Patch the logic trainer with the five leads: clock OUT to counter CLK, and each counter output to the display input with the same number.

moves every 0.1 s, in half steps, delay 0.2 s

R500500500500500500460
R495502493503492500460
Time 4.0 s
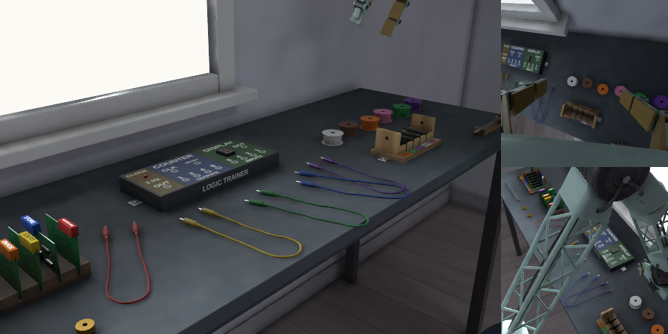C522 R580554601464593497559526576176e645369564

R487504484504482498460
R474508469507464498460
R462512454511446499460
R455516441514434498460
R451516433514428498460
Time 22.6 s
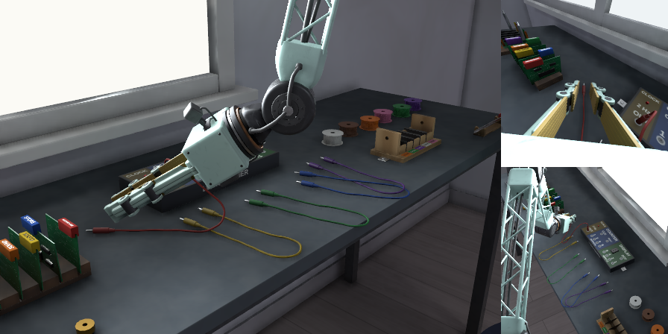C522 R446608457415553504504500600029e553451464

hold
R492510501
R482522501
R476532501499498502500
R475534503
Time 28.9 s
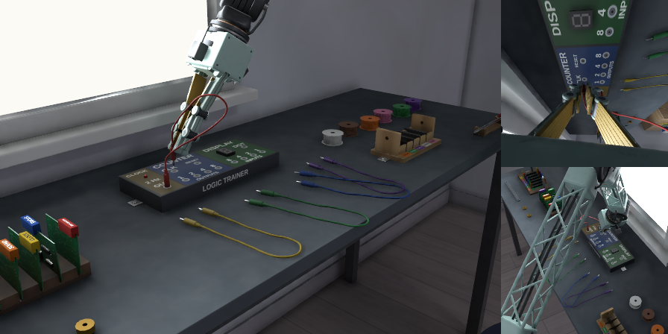C522 R464599513459585466558495419009e561428530

hold
hold
hold
hold
hold
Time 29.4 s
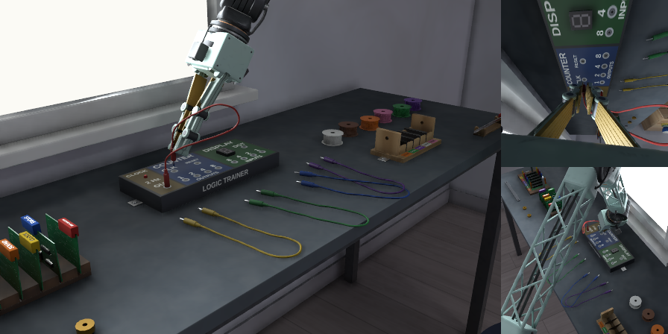C522 R465599513459585466558495419009e561428530

hold
hold
hold
hold
hold
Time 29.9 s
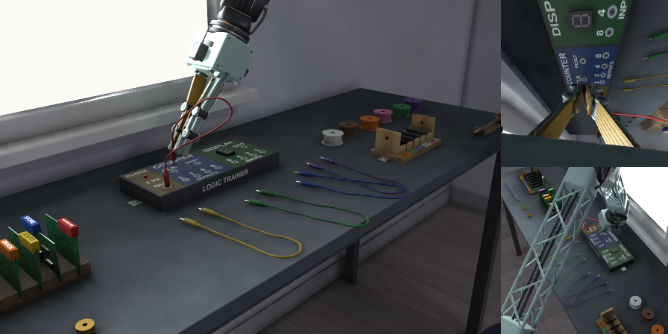C522 R465599513459585466558495419009e561428530

hold
hold
hold
hold
hold
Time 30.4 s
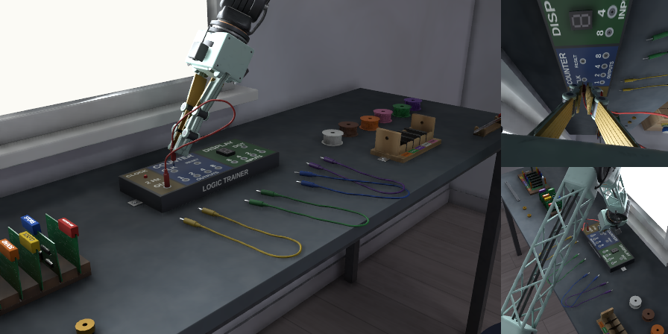C522 R465599513459585466558495419009e561428530

R500506500
R498512499
R498514499
R500514500
R500512500
R500510500
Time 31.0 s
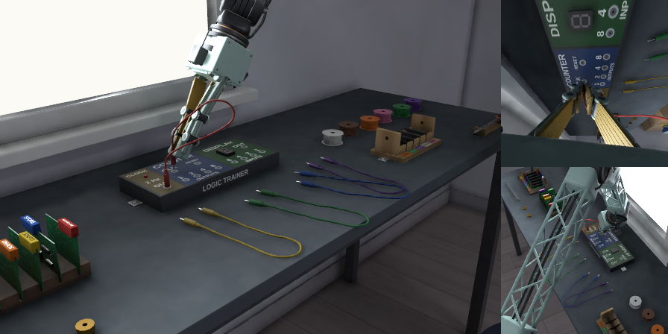C522 R464602512460585466558495419009e560430530

R500506500
hold
hold
hold
hold
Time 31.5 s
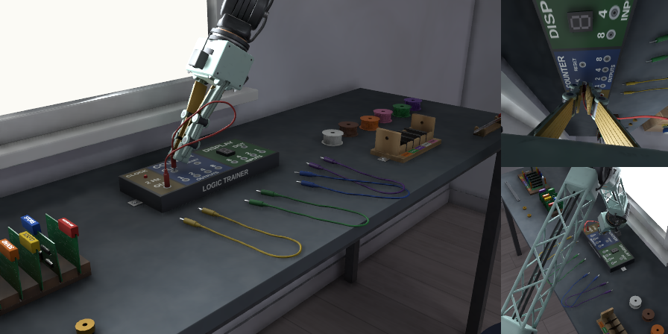C522 R464603512459585466558495419009e559431530

hold
hold
R500508500
R500514500
R500520500
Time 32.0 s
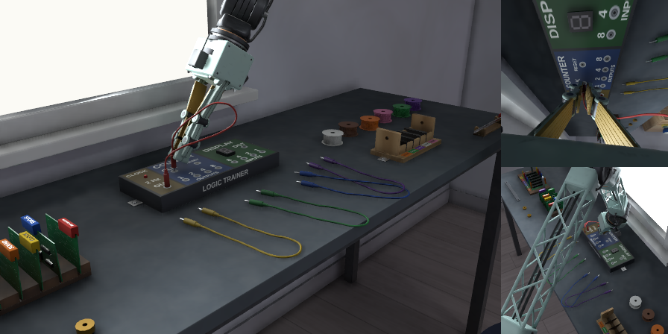C522 R464603512459585466558495419009e559431530

R500520500
R500522500
R500518500
R500520500
hold
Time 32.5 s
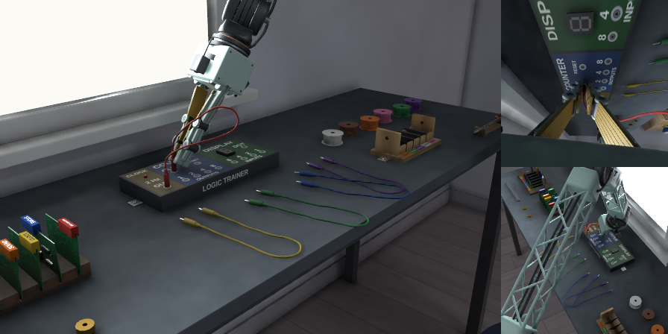C522 R464606513458584465558495419009e558433531

hold
hold
R501512498
R501506498
R501500498
